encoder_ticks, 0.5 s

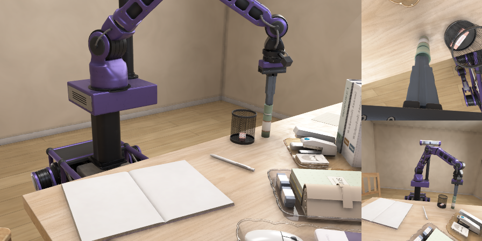R joints -23 43 19 81 -10 57 -111, 484 350 879, -4 7 -100, -45 -89 -5, 0. Torso joints 55. Camera 1202 -590 1193, -74 59 -32, 61 79 2
1789,2541,2269,2968,1931,2700,789,0,55

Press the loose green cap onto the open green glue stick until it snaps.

1743,2532,2231,3035,1869,2608,852,0,53
